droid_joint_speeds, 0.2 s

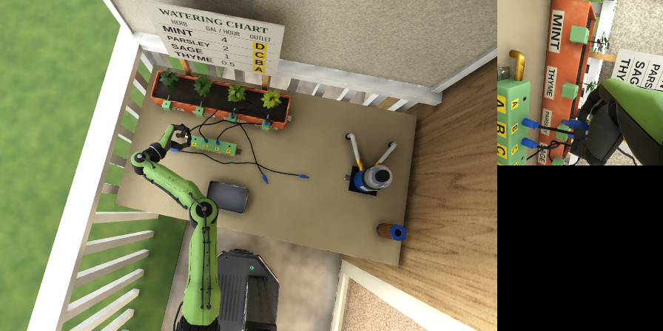R joints 8 68 62 -97 22, 225 -776 153, -86 -22 -46, 26 -97 -2, 2, tips 17 34 107, 20 56 108, 6 45 63, -10 43 56. Torso joints 659. Base. Camera -38 -515 1234, 3 -16 -99, -99 -11 -1

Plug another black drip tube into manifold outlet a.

[0.27, 0.25, -0.05, -0.25, -0.24, 1.00, 0.000, 0.000, 0.000, 0.000, 0.000, 0.000, 0.000, 0.000, 0.000, 0.000, 0.000, 0.000, 0.000, 0.000, 0.000, 0.00]
